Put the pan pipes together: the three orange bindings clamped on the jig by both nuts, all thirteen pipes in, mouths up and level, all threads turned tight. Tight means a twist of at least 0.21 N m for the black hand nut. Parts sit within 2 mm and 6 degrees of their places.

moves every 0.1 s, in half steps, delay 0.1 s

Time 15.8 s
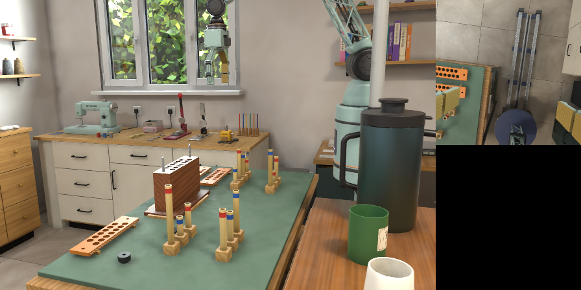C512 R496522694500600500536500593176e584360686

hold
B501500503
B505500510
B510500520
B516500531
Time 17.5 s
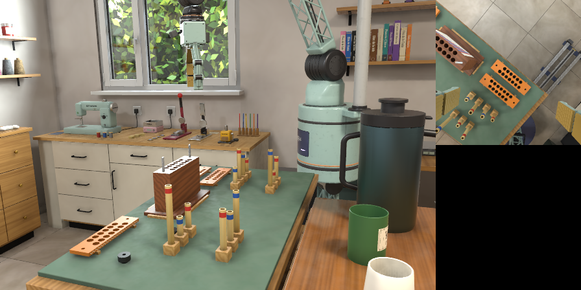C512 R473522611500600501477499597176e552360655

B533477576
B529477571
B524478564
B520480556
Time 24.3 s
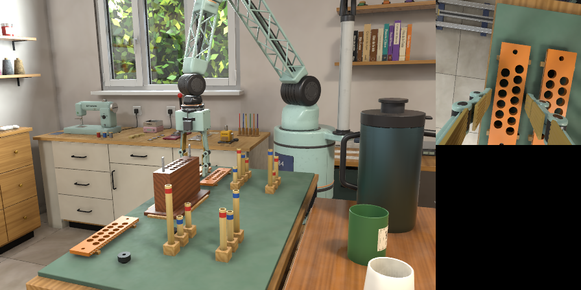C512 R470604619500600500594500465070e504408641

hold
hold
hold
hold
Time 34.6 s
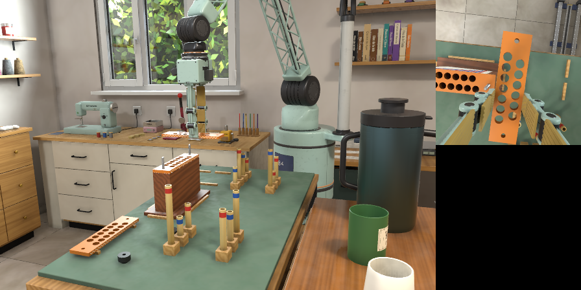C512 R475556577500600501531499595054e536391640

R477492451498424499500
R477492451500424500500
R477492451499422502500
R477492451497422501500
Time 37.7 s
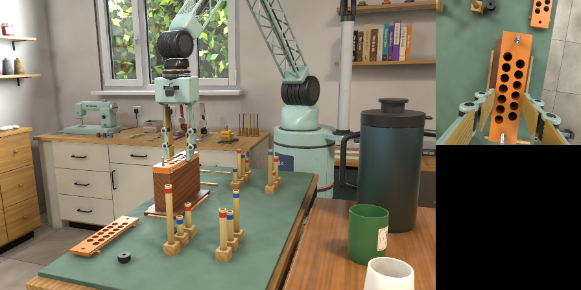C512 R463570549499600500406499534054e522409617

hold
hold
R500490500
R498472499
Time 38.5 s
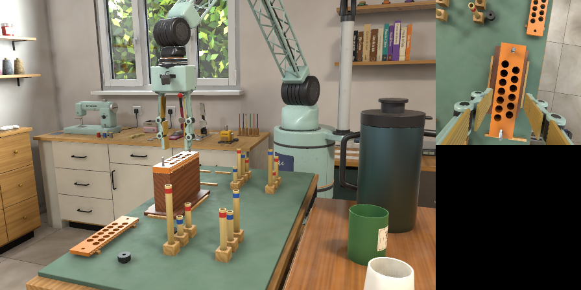C512 R459559545499600500406499535065e524407619

R437482405
R435498401
R435504401
R436506399
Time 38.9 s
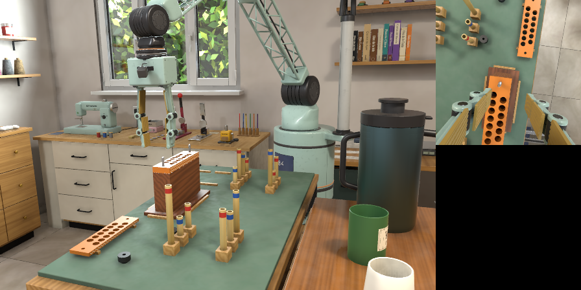C512 R447555526501600502406501535069e517419609

R436510399
R437516400
R439528406
R444542415
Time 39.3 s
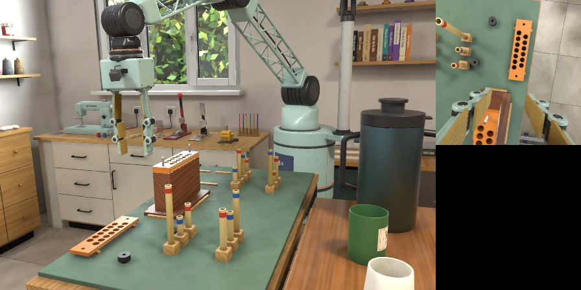C512 R434556507502600502406501535069e507439595

R448556424
R456572431
R461588439
R470606452
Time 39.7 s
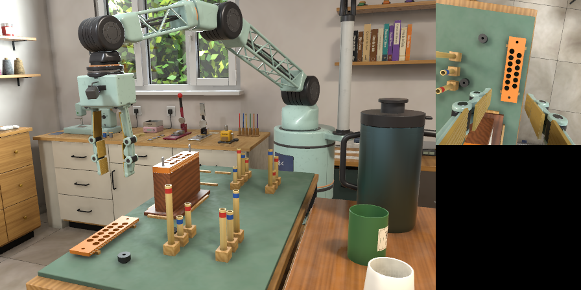C512 R424568492501600502406501535069e498466582

R476610466
R485606477
R491592487
R496568494
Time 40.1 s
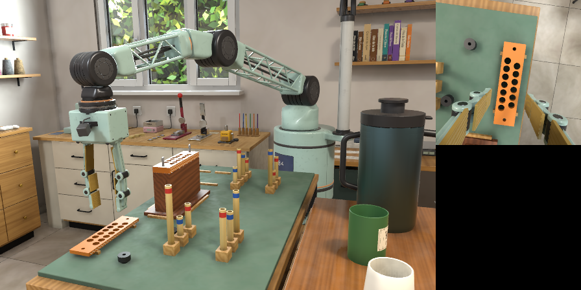C512 R420589486501600502406501535069e493488576

R497540496
R499518497
hold
R500500500
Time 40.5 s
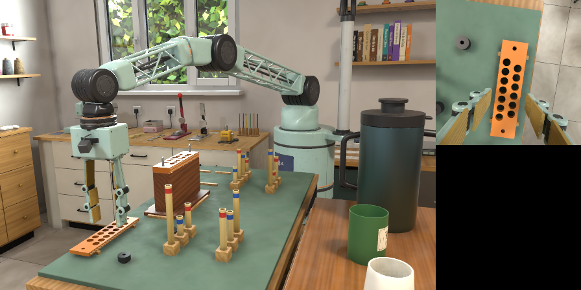C512 R420596485500600501406500535070e493492575

hold
hold
R500502500
R500516500
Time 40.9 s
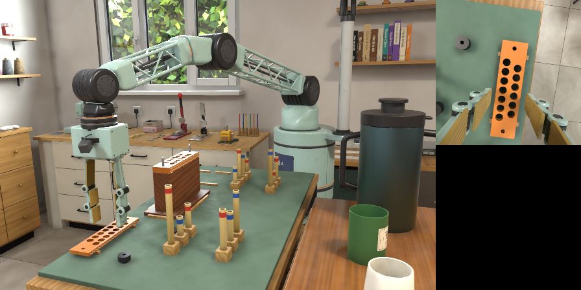C512 R420596485500600500406500535070e493491575

R501532498
R501540498
R500532500
R500516500
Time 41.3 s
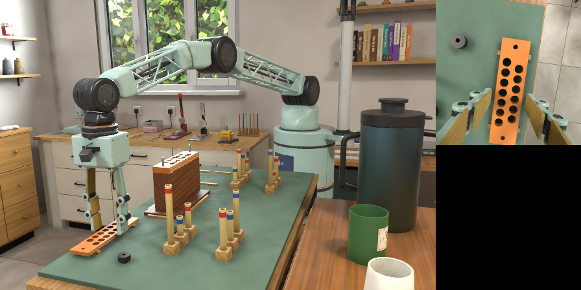C512 R420603485500600501406500535070e492493575

R500504500
hold
R500498500498500499474
hold
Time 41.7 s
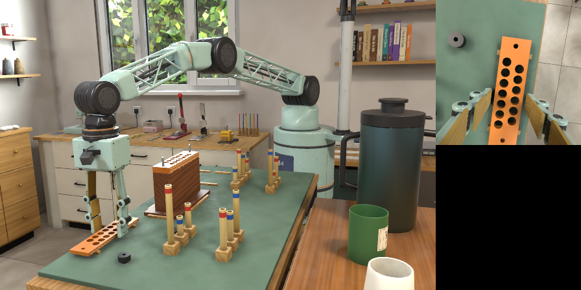C512 R420604485500600500406500535070e492494575

R500500500500500500500
R500500500
hold
hold
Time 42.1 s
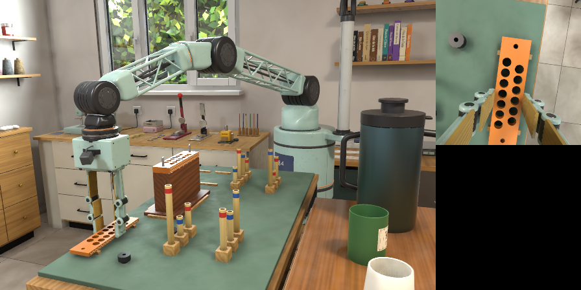C512 R420604485500600500406500535054e492493575

R500498500
R500482500
R502460501
R503428504
R505404509
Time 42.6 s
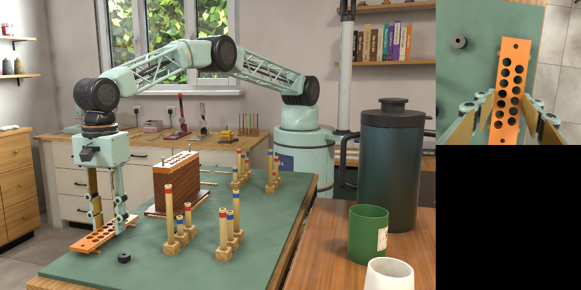C512 R420600485500600500406500535054e493491575

R510392516
R516390526
R524398536
R533406547
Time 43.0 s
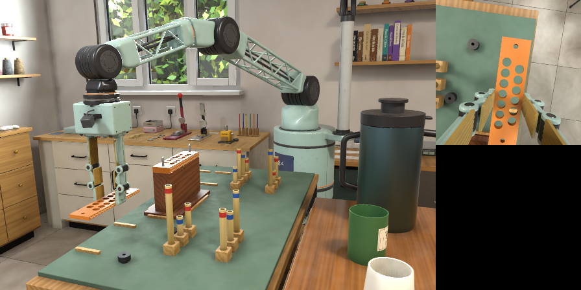C512 R422580488499600499406500535054e496475579

R540418560
R546430569
R553446579
R556456585
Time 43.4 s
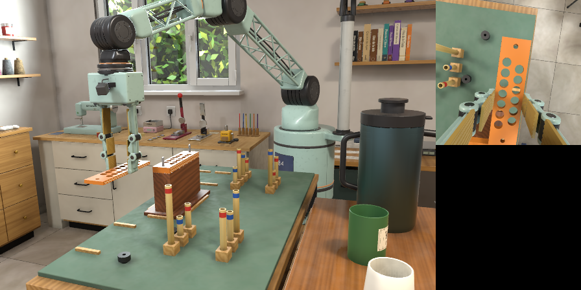C512 R430563499499600498406500535054e503449589

R561470590
R562478593
R562484593
R562484593
